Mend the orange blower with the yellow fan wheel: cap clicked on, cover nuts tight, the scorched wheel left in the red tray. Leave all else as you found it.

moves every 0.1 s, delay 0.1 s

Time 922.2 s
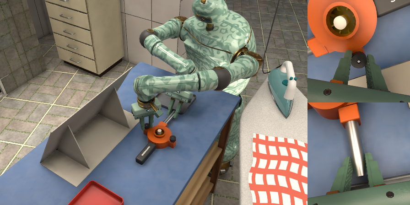C541 R522724484470583453415500553024e495671566 L495716459500600498402499480024e566664477

L501500501500551499510
L501500501500532499508
L501499500500512499500
hold
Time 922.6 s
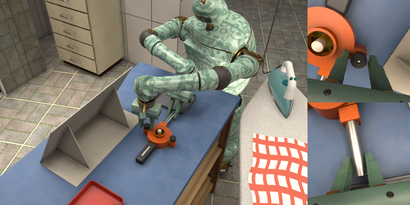C541 R522724484470583453415499553024e495671567 L495716459500600498407501538032e566664477

L501499500500496500500
L500499501500477500500
L500499501500458500500
L500499501499448500500
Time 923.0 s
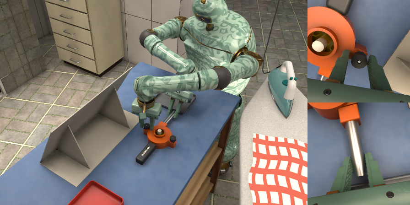C541 R522724484470583453415499553024e495671567 L495716459500600498402501518032e565664477

L501499500499446500500
L501499501500446501500e501506496
L500500501500446501500
L501500500499446501500
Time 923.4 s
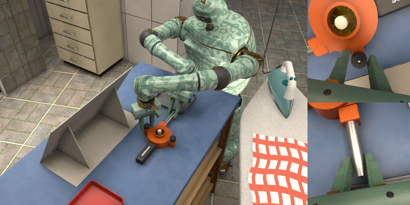C541 R522724484470583453415499553024e495671567 L495716459500600499418500442032e565666477

L500499500499446500500
L501499500500445501500
L500499501500445501500
L501499500500447500500
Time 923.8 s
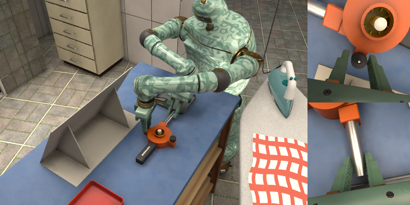C541 R522724484470583453415499552024e495671567 L495716459500600498484498401032e566667476

L500499501499446500500
L500499501499446501500
L501499500499446501500
L501499500500446500500
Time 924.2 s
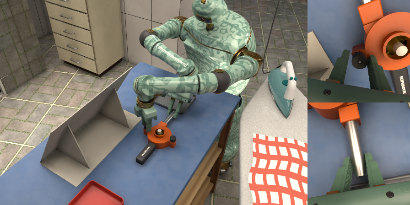C541 R522724484470583453415499552024e495671567 L495716459500600498559498419032e566668476

L500499501500446500500
L500500501500446501500
L501500500500446501500
L501499500500445500500
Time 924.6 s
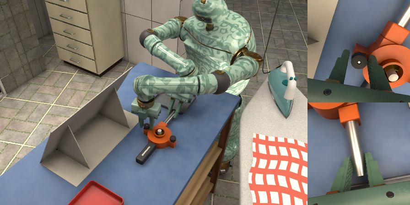C541 R522724484470583453415499552024e495671567 L495716459500600498600500496032e566669475

L500498501499446500500
L500499501499446500500
L501500500500446501500
L501500501500446501500
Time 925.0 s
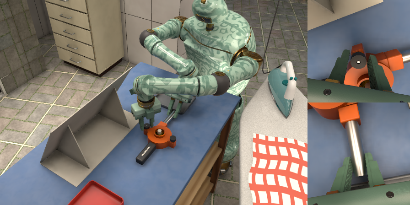C541 R522724484470583453415499552024e495671567 L495716459500600498579501561032e565670475

L501499501500446500500
L500498501500446500500
L500499500500446501500e498508499
L500500500499446501500
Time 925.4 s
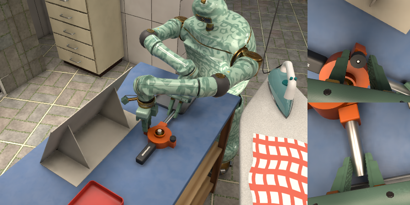C541 R522724484470583453415499552024e495671567 L495716459500600498512502599032e565673475

L501500500500449500500
L501499501500468500500
hold
hold
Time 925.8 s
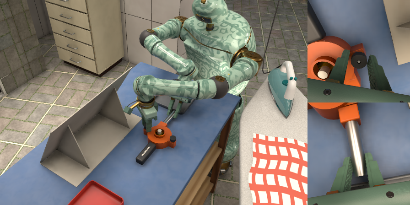C541 R522724484470583453415499552024e495671567 L495716459501600498455502589032e565674475

L500499501500500500467
hold
hold
hold
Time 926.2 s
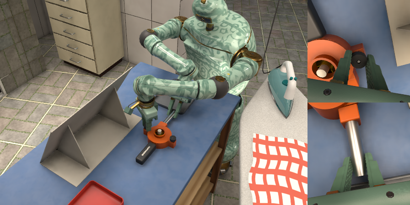C541 R522724484470583453415499553024e495671566 L495716459501600498455502589025e565674475

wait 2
L500499501500522500500
L500499501500543500500
L501499501500552500500
L501499501500552499500
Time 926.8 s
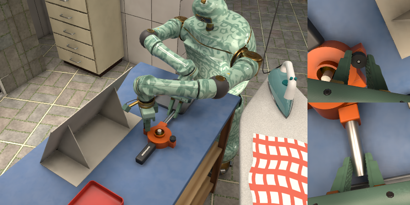C541 R522724484470583453415499553024e495671566 L495716459500600498493502600025e565673475

L501499501500553499500
L501499501500553499500
L501499501500553499500
L501499501500552499500
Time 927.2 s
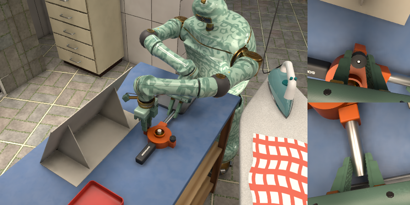C541 R522724484470583453415499553024e495671566 L495716459500600498565502576025e566671475

L501499501500552499500
L501499501500552499500
L501499501500553499500
L501499501500552498500
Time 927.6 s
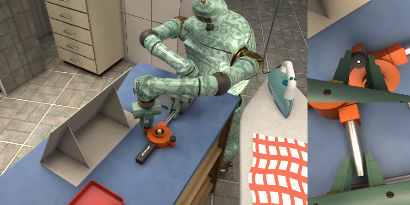C541 R522724484470583453415499553024e495671566 L495716458499600498600501500025e566669475

L501499501500553498500
L501500501500553499500
L501500501500553499500
L501500501500552499500
